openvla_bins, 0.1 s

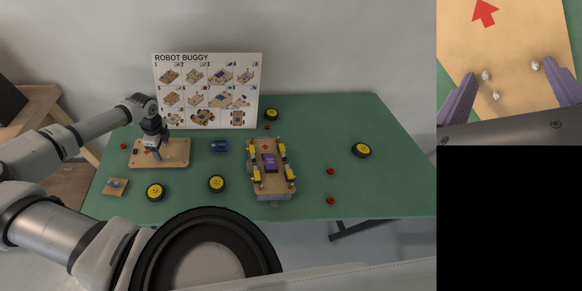R -219 14 729, 0 58 81, 13 -80 58, 76. Base. Head -7 54. Camera 634, 0 -58 -81

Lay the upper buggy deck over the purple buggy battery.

128 129 129 128 128 128 176 128 128 128 128 128
